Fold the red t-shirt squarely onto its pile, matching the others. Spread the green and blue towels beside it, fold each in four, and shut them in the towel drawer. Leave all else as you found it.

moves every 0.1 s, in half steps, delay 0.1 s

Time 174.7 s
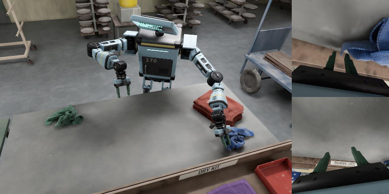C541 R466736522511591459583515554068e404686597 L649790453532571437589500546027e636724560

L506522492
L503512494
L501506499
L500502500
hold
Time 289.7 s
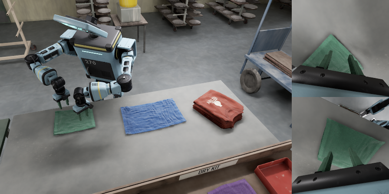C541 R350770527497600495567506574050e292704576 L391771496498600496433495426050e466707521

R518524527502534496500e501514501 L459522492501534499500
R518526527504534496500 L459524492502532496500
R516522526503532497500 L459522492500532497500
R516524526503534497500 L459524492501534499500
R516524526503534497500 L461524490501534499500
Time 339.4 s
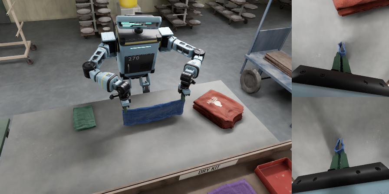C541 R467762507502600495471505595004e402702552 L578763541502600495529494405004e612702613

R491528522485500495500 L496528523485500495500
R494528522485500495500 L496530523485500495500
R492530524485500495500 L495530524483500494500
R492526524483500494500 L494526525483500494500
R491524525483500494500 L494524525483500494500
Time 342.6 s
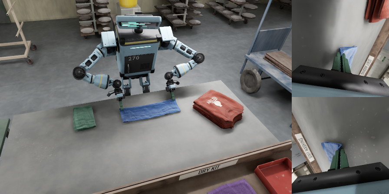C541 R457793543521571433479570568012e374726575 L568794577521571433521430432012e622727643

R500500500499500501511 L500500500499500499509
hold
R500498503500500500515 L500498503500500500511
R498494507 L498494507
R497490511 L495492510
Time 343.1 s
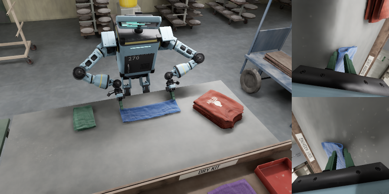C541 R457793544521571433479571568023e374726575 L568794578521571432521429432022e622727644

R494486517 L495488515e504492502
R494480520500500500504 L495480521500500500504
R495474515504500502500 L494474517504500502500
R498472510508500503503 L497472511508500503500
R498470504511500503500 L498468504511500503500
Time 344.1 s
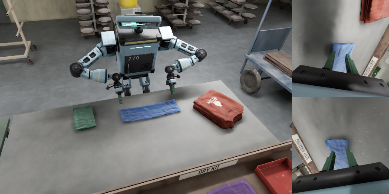C541 R455779548517581444476559577034e371717574 L566780582517581444524441423031e625718644

Re503486492 L501490499504500502500
R500498500501500501500
hold
hold
R504498499501504499500 L500500497
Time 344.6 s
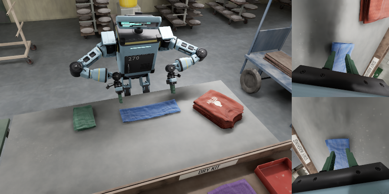C541 R456778548517582445476557578034e371716572 L566779582517582445524443422031e626717644

R509496497503508497503 L500498497503500500503
R519494496506514497500 L502492496504500502500
R527490497507520496500 L503488494506500503500
R534486495510526496500 L503486494507500502500
R538486497513530493504 L503484494507500502500
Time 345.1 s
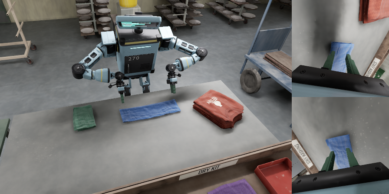C541 R461775547511585448490553584037e379718566 L567777581516584449525446419034e626715643

R541486497513530493500 L504484493508500503500e500478492
R541486497513530493503 L504484493510500502503
R540484496513532493500 L502482493508500503500
R538484497511530495500 L502484496508500503505
R541484497511530495500 L503482494508500503500
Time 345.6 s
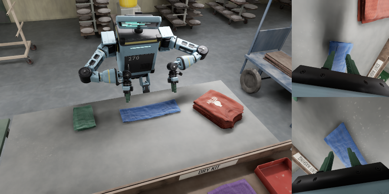C541 R472771546503590456519543589044e395720559 L568772579514589456526454415034e626710641

R542484498513530493505 L504484493508500503506
R541484497513530493500 L503484492508500503500
R541484497513530493500 L502482493508500503500
R541484497511530495500 L503482494508500500500
R541486497511530495505e550498489 L503484494508500500500
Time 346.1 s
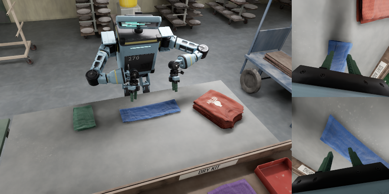C541 R484767545497594467546531583049e409723555 L568767577512592463527461412040e626707639

R541484497513530493500e546484487 L503484494508500503500
R541482497513530493500e543478487 L503482494508500503504
R542484498511530495500e543482490 L503482494508500503500
R542484498510530493505e544484491 L502484493508500503500
R542484498512530492500e541486494 L503484492508500503500
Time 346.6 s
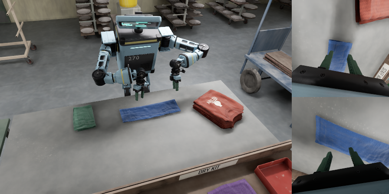C541 R495762545495598479570519569059e422718552 L569762575509595470528469409044e626703638

R541484497513532493500e540484496 L503484494508500503500
R541484497513532493500e541488497 L503480494507500502500
R544484497513530493505 L502482493508500503504
R544484497511530495500 L502484493508500503500
R542482498510528493500 L504482493507500502500
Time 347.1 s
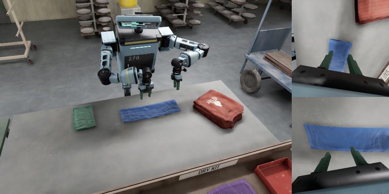C541 R507758544496600492588507547064e433716551 L570758573507597478529477407048e626701635

R537484498510526493500 L503484494507500502500
R531488498509524495500 L502486496507500502500
R523492498507516496500 L500490497504500502500
R516496499504510499503 L501494499503500500500
R507498499
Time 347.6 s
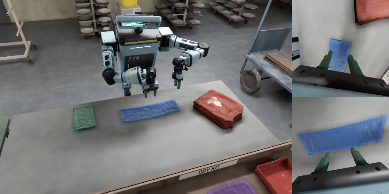C541 R515755544499600500595500530067e440716552 L570754572505598483529482406048e625699634

R503498500
hold
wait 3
R500504500
R500510500
R497518500
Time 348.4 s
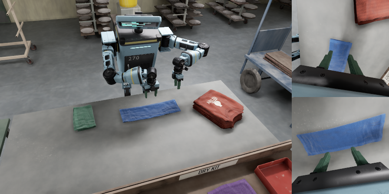C541 R515756544500600500596500530067e440716552 L570754572506598483529482406048e625699634

R497526500
R499536501
R500544500
R500550500
R497554500
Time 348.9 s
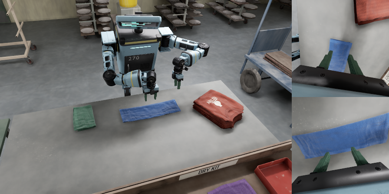C541 R515766544499600500596500529067e439721554 L570754572506598483529482406048e625699634

R497556500e491522505
R499558501e493520507
R499554501499502499500
R499554501
R497558500
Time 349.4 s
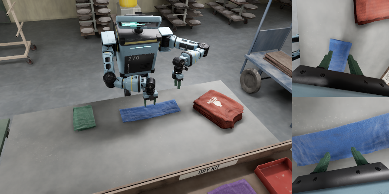C541 R514783544500600500596500529067e438728556 L570754573506598483529482406048e625699634

R500556500
R500552500
R501546501
R500538500
R500530500
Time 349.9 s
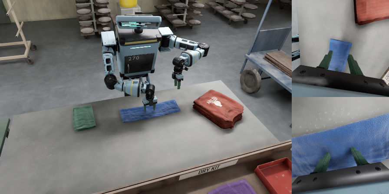C541 R514795544500600500596500529067e439734559 L570754572506598483529482406048e625699634

R500520500
R500512500
hold
hold
hold
R500508500500500500497
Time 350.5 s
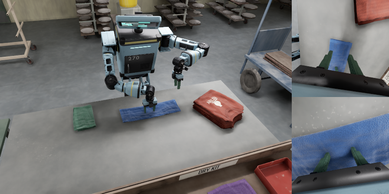C541 R514797544500600500596500528067e439735560 L570754573506598483529482406048e625699634

hold
hold
hold
R499508501503500500494
hold
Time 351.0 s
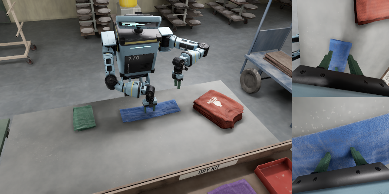C541 R514797544500600500596500529058e439735560 L570754573506598483529482406048e625699634

R497508500500500500500
hold
R499508501500500500492
hold
hold
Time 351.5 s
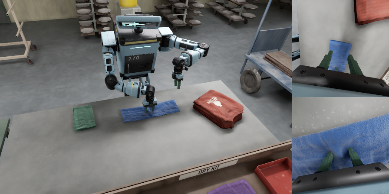C541 R514797544500600499596500529051e439735560 L570754573506598483529482406048e625699634

hold
R497508500501500501492
hold
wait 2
R499508501501502499493
hold
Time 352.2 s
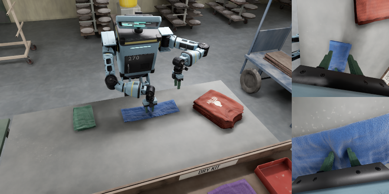C541 R514797544500600500596500529037e439735560 L570754573506598483529482406048e625699634

hold
hold
R497508500501500501492
hold
R499508501500500500500
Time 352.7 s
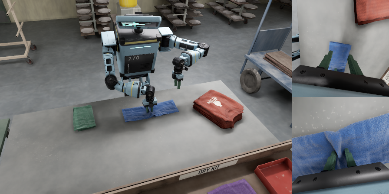C541 R514797544500600500596500529029e439735560 L570754573506598483529482406048e625699634

hold
R497508500500500500492
hold
hold
hold
R497508500501500501492
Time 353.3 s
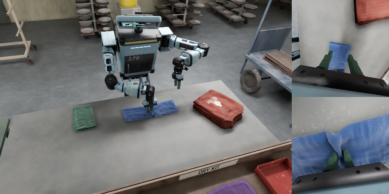C541 R514797544501600500596500529016e439735560 L570754573506598483529482406048e625699634

hold
hold
hold
R499508501500502500493
hold
hold
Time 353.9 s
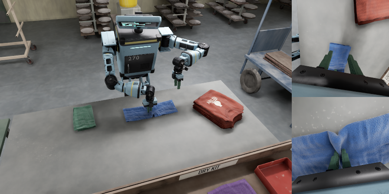C541 R514797544501600500596499528011e439735560 L570754573506598483529482406048e625699634

hold
R497508500501500501495
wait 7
R497504500
R497500500
R497490500
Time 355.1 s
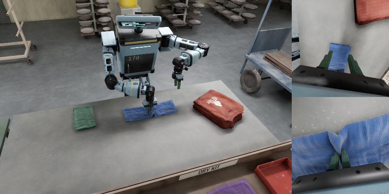C541 R514797544500600500596500529009e439735560 L570754573506598483529482406048e625699634

R497480500e497486491
R500472500e497480491
R500466500
R500464500
R500466500 L500502500501500501500
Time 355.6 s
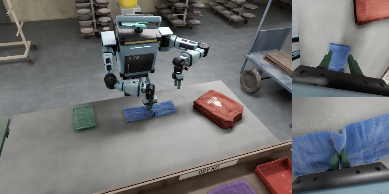C541 R514790544500600500596500529009e438731558 L570754572506598483529482406048e625699634

R501464499
R500464500
R500464500 L500502500
R500466500
R500470500
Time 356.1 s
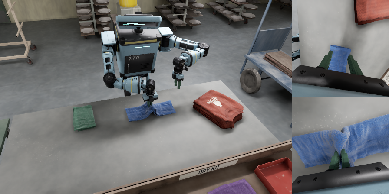C541 R514780543500600500596500529009e438727556 L570754572505599484529483406048e625699634

R500474500
R500480500
R500490500
R500496500
hold
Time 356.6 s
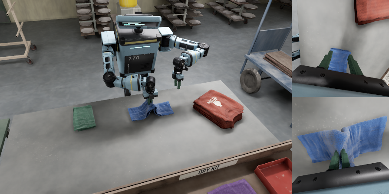C541 R514775544500600500596500529009e438725555 L570754572505599484529483406048e625699634

hold
hold
R500496500
R500490500
R500478500
R500470500
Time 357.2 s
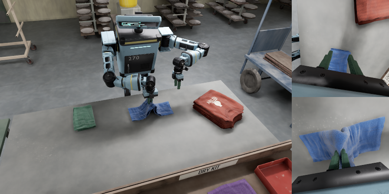C541 R514772544500600500596500529009e438724555 L570754572505599484529483406048e625699634

R500462500
R500456500
R500454500e502472490
R500456500
R501456499
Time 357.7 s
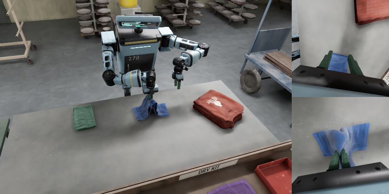C541 R514760544500600500596500529009e439718553 L570755572505599484529483406048e625699634

R500454500
R500454500e500464492
R500454500e499454490
R499456499e500458492
R499456499500498500500e499458493
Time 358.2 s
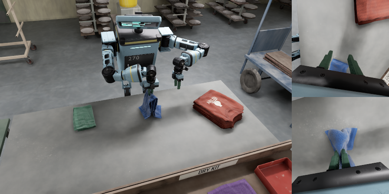C541 R514747544500600500596500529009e439709551 L570755572505599484529483406048e625699634

R497456497500496500500e496454493
R495454494500494500500e496456496
R492458491500494500500e492460497
R489460488500492500500e489456497
R486474485500484500500e486470497
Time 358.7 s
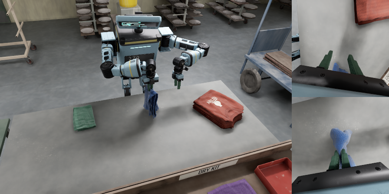C541 R512736542500600500594500534009e437697549 L570754572505599484529483406048e625699634

R484488483500476500500e484488498
R479494478500474500500
R478496474500472500500
R475498471500472500500
R473498468500472500500
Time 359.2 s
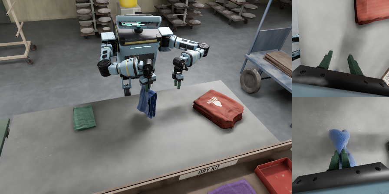C541 R506734535500600500582500558009e432695549 L570754572505599484529483406048e625699634

R471498467499472501500
R470498465499474501500
R473498465499474501500
R471498464500474500500
R470500465500476500500
